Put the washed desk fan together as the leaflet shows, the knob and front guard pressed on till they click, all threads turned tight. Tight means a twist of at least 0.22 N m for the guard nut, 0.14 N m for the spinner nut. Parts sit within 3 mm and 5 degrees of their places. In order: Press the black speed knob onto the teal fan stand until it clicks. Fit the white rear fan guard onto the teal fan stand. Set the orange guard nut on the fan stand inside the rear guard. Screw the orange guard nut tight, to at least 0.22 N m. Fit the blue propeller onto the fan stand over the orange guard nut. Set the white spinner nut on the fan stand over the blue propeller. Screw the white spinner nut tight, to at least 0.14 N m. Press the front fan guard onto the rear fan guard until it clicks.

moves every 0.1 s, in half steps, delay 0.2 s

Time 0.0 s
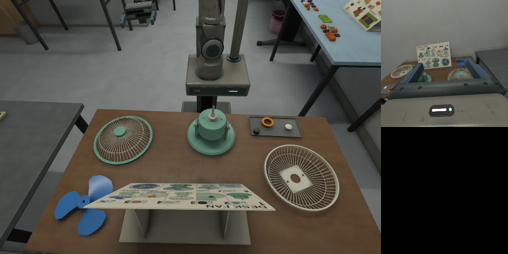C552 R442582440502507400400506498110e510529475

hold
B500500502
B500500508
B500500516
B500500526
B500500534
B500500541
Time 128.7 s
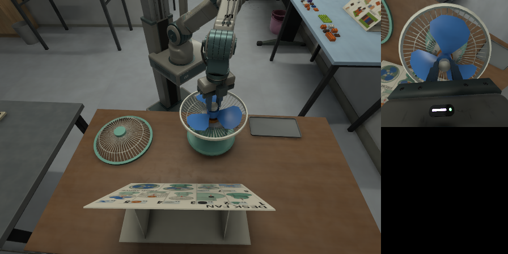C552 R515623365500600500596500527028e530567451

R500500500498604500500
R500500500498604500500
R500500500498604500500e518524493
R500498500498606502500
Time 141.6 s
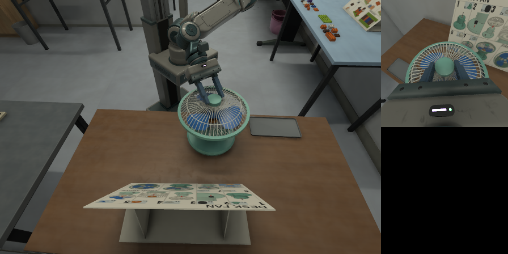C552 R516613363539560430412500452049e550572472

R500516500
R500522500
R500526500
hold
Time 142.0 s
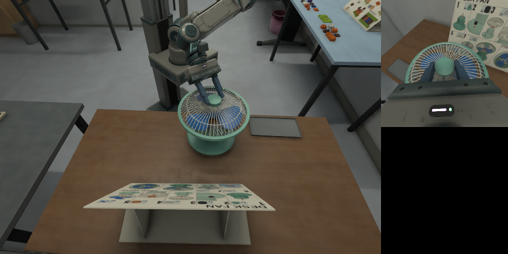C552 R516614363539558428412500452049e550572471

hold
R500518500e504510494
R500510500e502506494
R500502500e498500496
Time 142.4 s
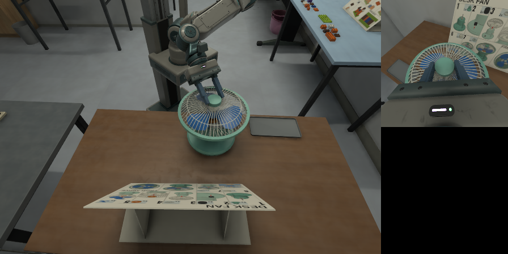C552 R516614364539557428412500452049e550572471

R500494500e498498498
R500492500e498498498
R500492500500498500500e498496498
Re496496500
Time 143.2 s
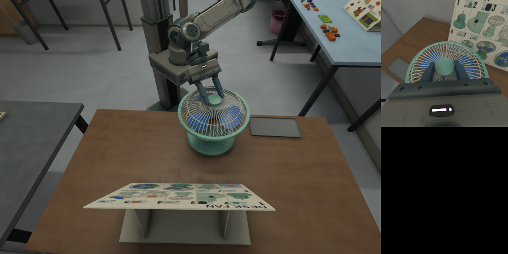C552 R516614363538560430412500452049e550573471

hold
hold
R502502500500500500500
hold
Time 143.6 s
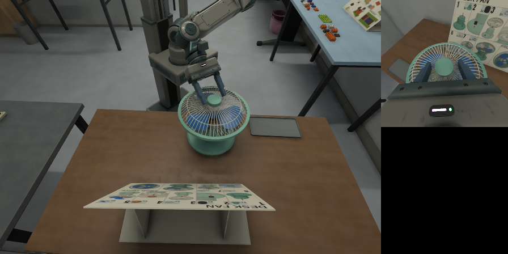C552 R516613363539560430413500451068e550572471

hold
hold
R490472516
R481442535e491468528
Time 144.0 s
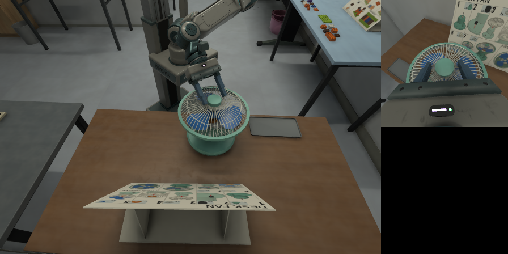C552 R516613363539560430413500452068e550572471

R470426557e489460540
R464432567e489460544
R464440565e489466542
R472454553e491476532
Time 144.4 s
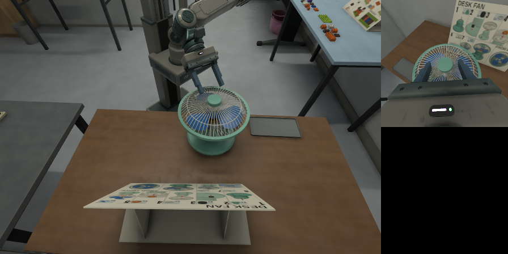C552 R511602372539559430412500452068e548565479

R485476528
R494492510
hold
hold
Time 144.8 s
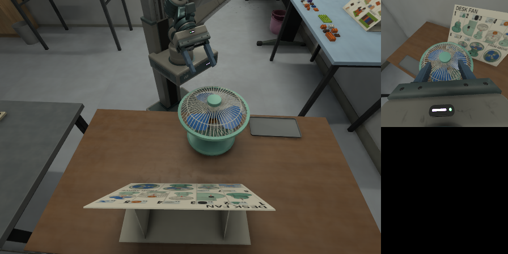C552 R506594381539559430412500452068e547561483

hold
hold
hold
hold
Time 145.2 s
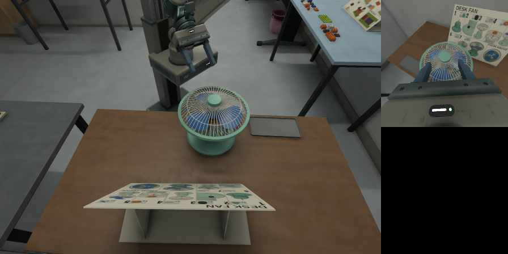C552 R506594381539560430413500452068e547561483

hold
hold
hold
hold
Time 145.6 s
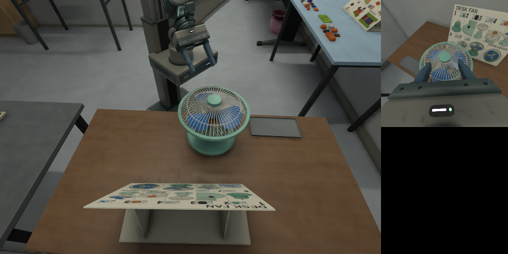C552 R506594381539560430413500452068e547561483

done
